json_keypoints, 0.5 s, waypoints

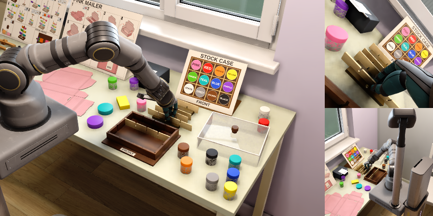R 524 -195 30, 0 0 -100, 100 9 0, 1, tips 12 31 105, 18 45 106, 4 45 106. Base. Camera -404 -874 894, 64 50 -58, 62 -78 2
{"arm": {"points": [523.5, -195.5, 150.0, 513.2, -196.3, 30.0, 533.9, -194.4, 30.0], "thumb": [12.3, 31.5, 104.8], "index": [17.8, 44.8, 105.6], "middle": [3.8, 44.9, 105.7]}, "base": [0.0, 0.0, 0.000]}

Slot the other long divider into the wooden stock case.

{"arm": {"points": [505.7, -194.5, 202.3, 496.2, -194.9, 82.3, 516.2, -193.1, 82.3], "thumb": [13.5, 42.7, 100.8], "index": [16.7, 38.3, 102.7], "middle": [3.7, 42.0, 103.7]}, "base": [0.1, 0.0, 0.000]}
